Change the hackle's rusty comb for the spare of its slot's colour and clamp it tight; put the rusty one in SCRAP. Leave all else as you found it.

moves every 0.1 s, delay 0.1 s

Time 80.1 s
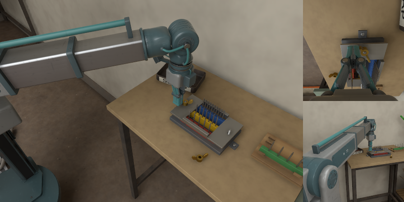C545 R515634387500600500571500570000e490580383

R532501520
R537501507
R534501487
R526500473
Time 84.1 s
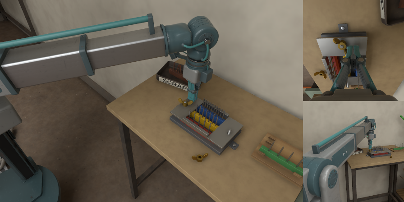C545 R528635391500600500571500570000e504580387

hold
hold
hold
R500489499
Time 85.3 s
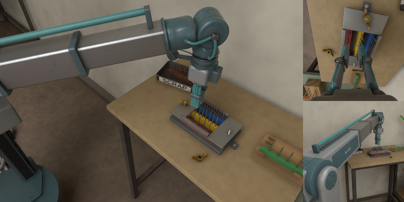C545 R528622370500600500552500585020e504569371

R501520439499478500507
R501525442499479500500
R501529448499481500500
R501529461500486500500
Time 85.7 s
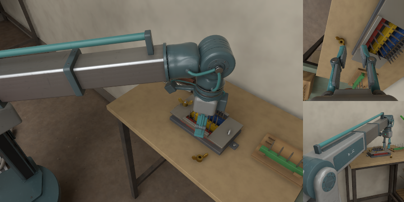C545 R529629350500600500529500596031e504574353

R501526474500491500500
R500517486
R500508494500498500503
R500503499500499500503
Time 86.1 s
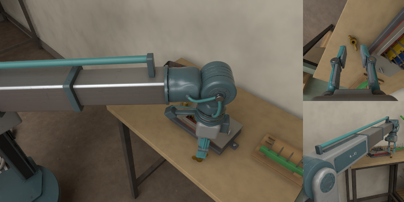C545 R529636341500600500519500598031e504581344

R500500500500500500503
hold
hold
R500500500
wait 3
R500508501500499500500
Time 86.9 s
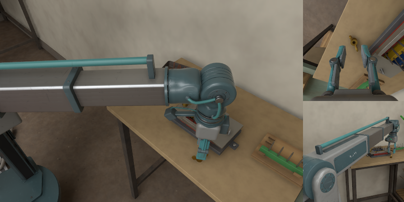C545 R529637341500600500519500598034e504582343

R500516501
R501523501
R501525500
R500523500
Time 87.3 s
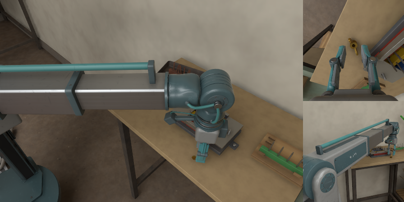C545 R529642341500600500518500598034e504586343

R500518500
R500511500
hold
R500502500
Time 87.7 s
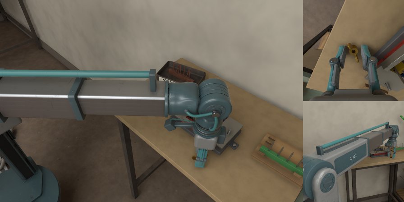C545 R529648341500600500518500598034e504591343

hold
R500500500499499500466
hold
hold
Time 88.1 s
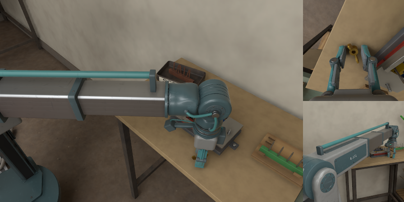C545 R529648341500600500518500598031e504592343

R500500500500500500500
hold
hold
hold
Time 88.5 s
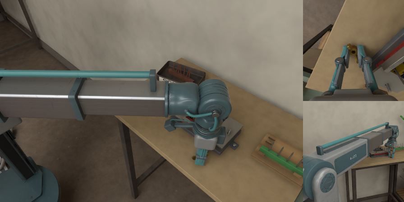C545 R529648341500600499517501598017e504592344

hold
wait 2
R500489501500501500500
R502478502500502500500
R509467506500507500500
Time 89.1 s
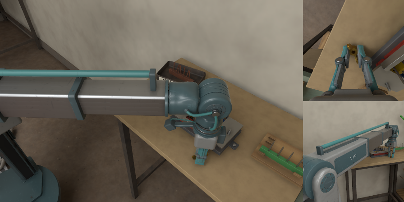C545 R529646342500600500518500598017e504591344

R516463511500513500500
R522466515500518500500
R525473518500520500500
R526480518500521500500
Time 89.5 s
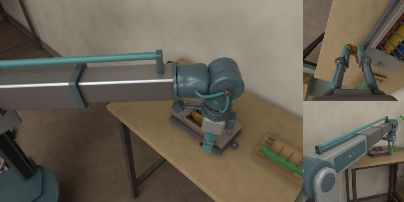C545 R534635345500600499532501595017e508581346

R527486519500522500500
R527490519500522500500
R526492519500522500500
R525496518500521499500
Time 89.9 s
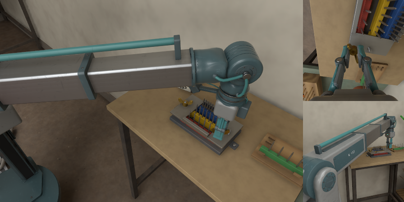C545 R544630352499600499558501582017e520576353

R524500516500519499500
R519506513500515499500
R513510510501511500500
R507508505
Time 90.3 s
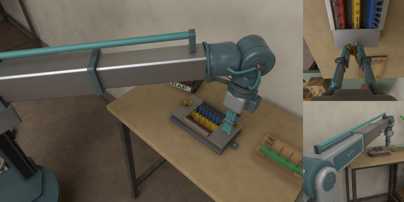C545 R551630357500600499571501570017e525576357

R503505502500503500500
hold
hold
R500500500
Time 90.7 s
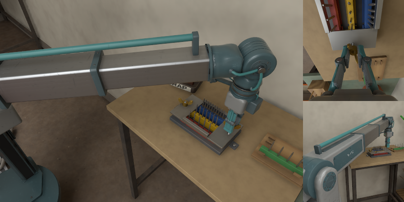C545 R552632357500600500574500567017e527578358

hold
R500502500
R500505500
R500508500
R500510500
R500510500501501500500
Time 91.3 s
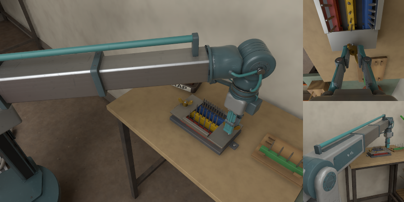C545 R552634357500600499574500567017e527579358

R500508500
R500505500
R500503500500500500500
hold
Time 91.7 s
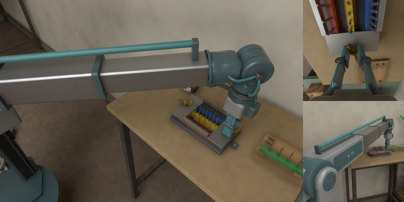C545 R552636357500600500575500567017e527581357

hold
hold
R500500500500517500500
R500500500500535500500
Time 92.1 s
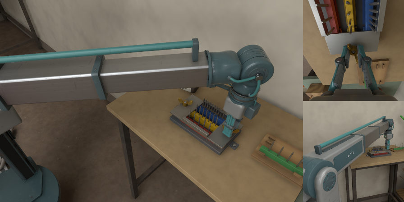C545 R552637357500600500575500566017e527582357

R500500500500548500500
R500500501500550500500
R500500501500536500500
R500500501500520500516
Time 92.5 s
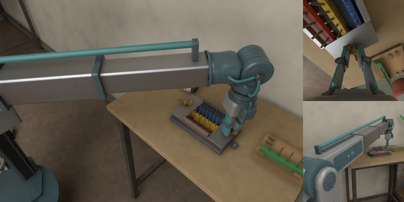C545 R552637357500600500598500521017e527582357

hold
hold
hold
R500499499
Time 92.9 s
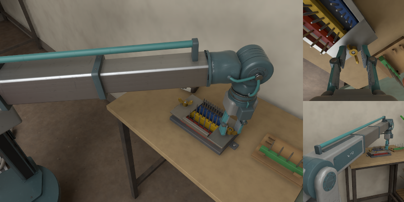C545 R552637358500600500599500510033e527582358

R500491499500498500500
R501483499500496500493
R503481500500491500500
R505485500500485500487
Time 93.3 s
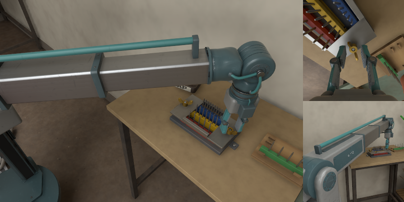C545 R552633357500600500599500513033e527580357

R507491501500480500500
R508494501500478500487
R508495500500478500500
R508497500500478500494
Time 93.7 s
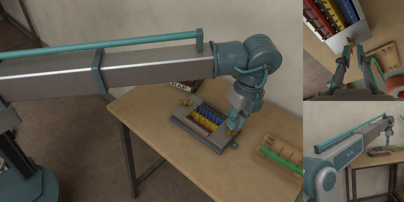C545 R554630358500600500594500534013e529576358

R508498500500477500500
R508499500500477500493
R508501500500478500500
R507503500500480500500
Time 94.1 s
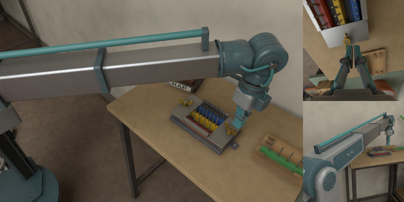C545 R557629358500600500582500558000e532575358

R505510500500486500500
R503515500500492500500
R501513500
R500508500
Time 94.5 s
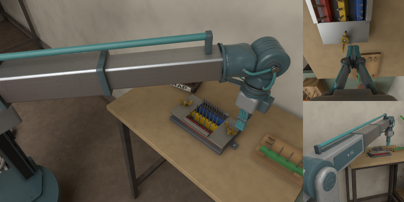C545 R559633358500600500572500570000e534577357

hold
hold
hold
R500500493
R498500486
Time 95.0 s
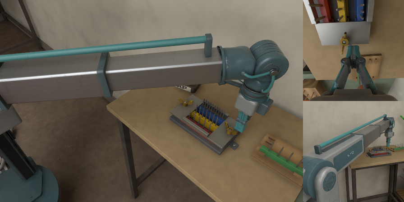C545 R559634358500600500571500570000e534579357

R492500480500499500500
R484500480
R473500485
R466500493
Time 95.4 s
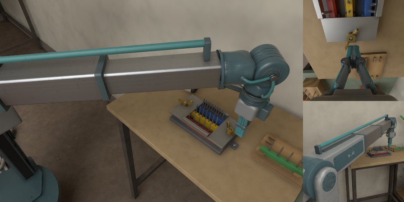C545 R557634353500600500571500571000e532579353

R466500509
R473500523
R487501534
R503501537
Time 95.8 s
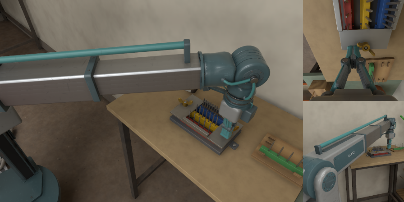C545 R545634355500600500571500571000e520579356

R520501532
R532501522
R537500506
R535500489
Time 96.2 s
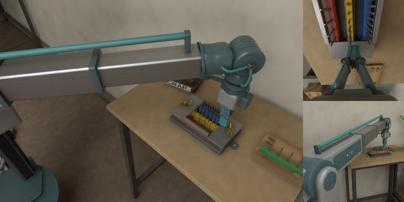C545 R552634365500600500571500571000e528579364

R525500473
R512500465
R494500464
R478500468
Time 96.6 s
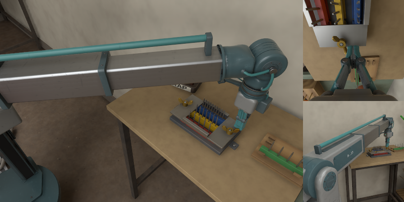C545 R559634358500600500571500571000e534579358

R467500481
R463500496
R467500514
R476500528
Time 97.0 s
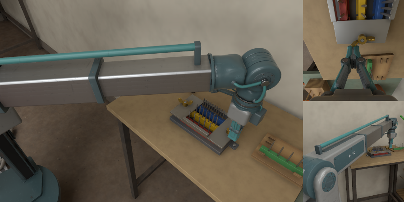C545 R551634350500600500571500571000e526579351

R491500535
R507501537
R524501529
R534501518
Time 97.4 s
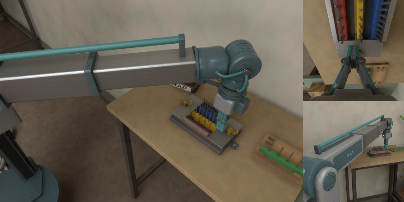C545 R547634361500600500571500571000e523580362

R537500501
R533500485
R521500471
R508500464
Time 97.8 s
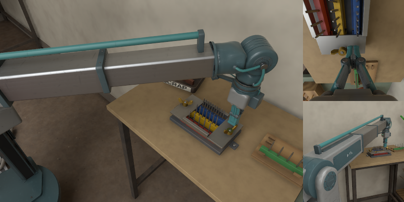C545 R557634363500600500571500571000e532580362

R490501465
R475500471
R465500485
R462500500
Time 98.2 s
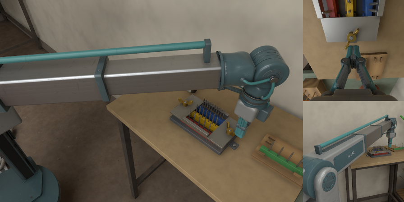C545 R556635352500600500571500571000e531580352

R469500518
R480501530
R496500537
R512500536
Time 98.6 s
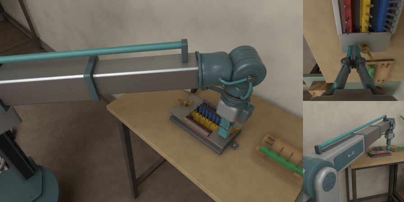C545 R545635356500600500571500571000e520580358

R527501526
R535501514
R536501496
R531500481
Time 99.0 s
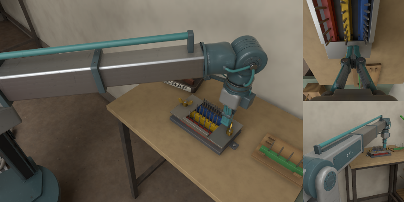C545 R553635365500600500571500571000e530580363

R518500468
R503500463
R485500466
R472500474
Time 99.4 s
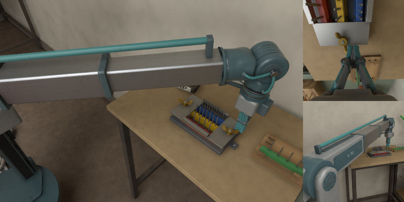C545 R559635356500600500571500571000e534580356

R464500490
R463500505
R471500522
R483500533
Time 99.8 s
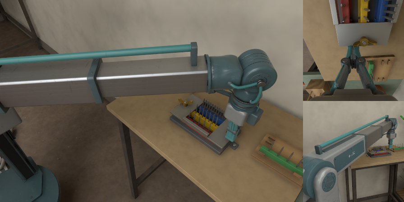C545 R548635352500600500571500571000e522580353

R500500536
R516501533
R526501522
R530501511
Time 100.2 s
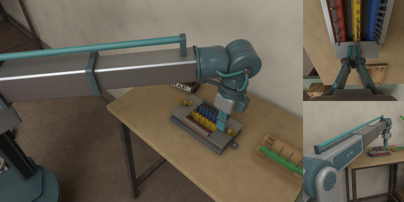C545 R547635361500600500571500571000e522580361

R526500500
R520500493
hold
R506500496
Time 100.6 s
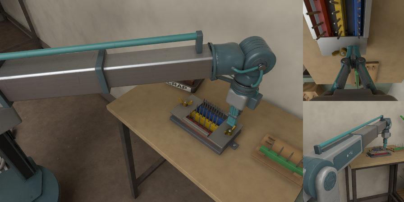C545 R556635363500600500571500571000e532580362

R502500498
hold
hold
hold
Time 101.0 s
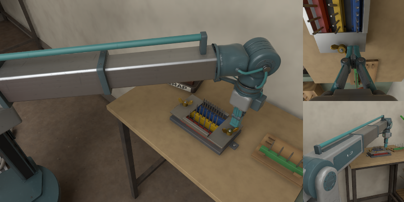C545 R557635363500600500571500571000e532580362

hold
R500490499500499500500
R499481499500497500510
R497479497500491500500
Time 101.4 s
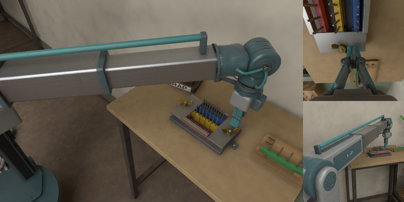C545 R557635362500600500571500571000e532580362

R494485495500485500520
R493493493500480500500
R492498491500478500525
R492503491500477500500
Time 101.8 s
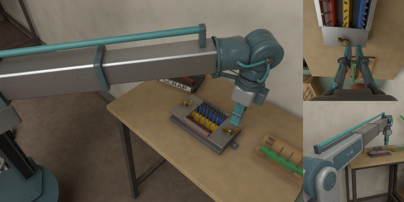C545 R555629361500600500560500580015e531575360

R493507491500478500505
R494513493500481500500
R495518495500485500500
R497521497
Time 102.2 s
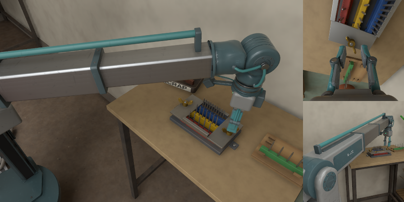C545 R553631358500600500538500593033e528576358

R499520499
R500514499
R500507500
hold
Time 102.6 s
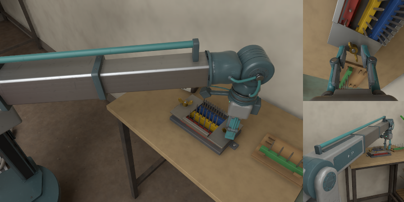C545 R552637357500600500531500595033e527582357

hold
R500500500500500500467
hold
hold
hold
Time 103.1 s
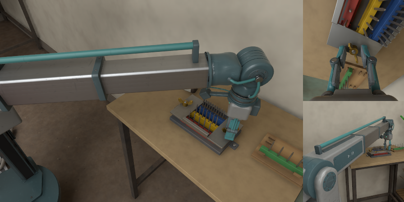C545 R552638357500600500531500595026e527583357

hold
hold
hold
hold
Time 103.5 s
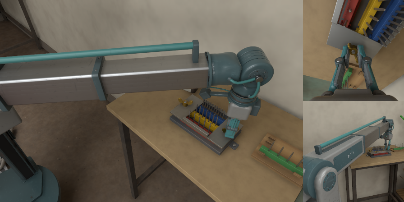C545 R552638357500600500531500595017e527583357

hold
hold
R500500500499515500500
R500500500499530500500
R500500500499542500500
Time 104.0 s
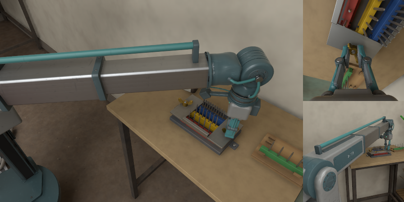C545 R552638357500600500538500592017e527583357

R500500500500546500500
R500500500500547500500
R500500500500545500500
R500500500500533500500
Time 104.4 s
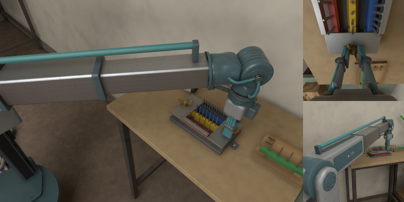C545 R552638357500600500574500567017e527583357

R500500500500519500500
hold
hold
hold
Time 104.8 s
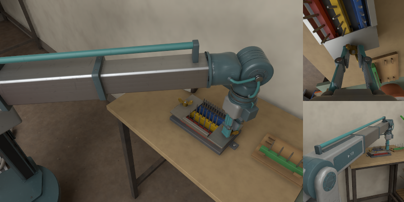C545 R552638357500600500589500545017e527583358

hold
R500500500500503500516
hold
hold
hold
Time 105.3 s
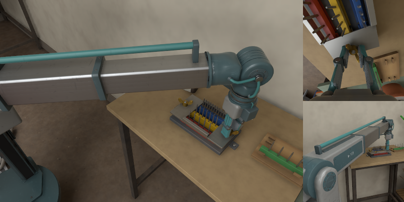C545 R552638357500600500590500543033e527583357

hold
hold
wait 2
R500490500
R498479502500499500500
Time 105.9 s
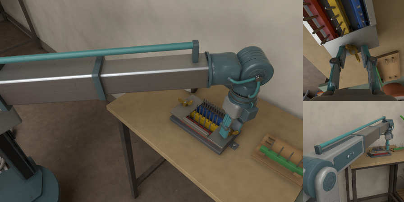C545 R552638357500600500591500543034e527583357

R488471512500495500500
R476471523500490500500
R465479534500485500500
R459487540500483500500
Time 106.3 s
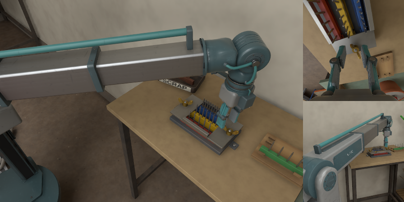C545 R548629362500600500587500549034e524576360

R456495544500481500500
R456502544500481500500
R457508543500481500500
R459513540500483500500
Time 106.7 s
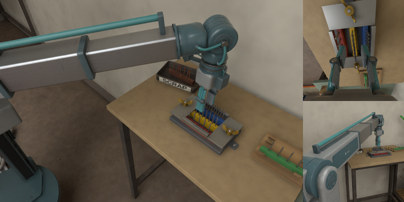C545 R531628378500600499573500568034e507574376

R468519532500487500500
R477523522501491500500
R488523512
R495520505
